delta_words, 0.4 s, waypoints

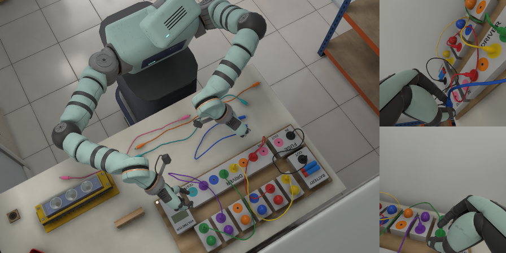R -18 1169 258, 59 78 22, 34 0 -94, 10, tips 13 23 105, 13 55 105, 6 36 63. L 162 1191 494, 35 88 33, -72 3 69, 2, tips 12 -29 105, 13 -49 106, 5 -37 55. Base. Camera 2180, -1 92 39, 100 1 0

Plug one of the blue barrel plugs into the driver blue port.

R right 4 down 6 away 1 tipaway 0 open 1t500500499i500500500m500500500 L left 25 up 34 near 38 tipnear 11 cw 2 tipleft 13 close 2t501488496i502511496m500499498 B500500500
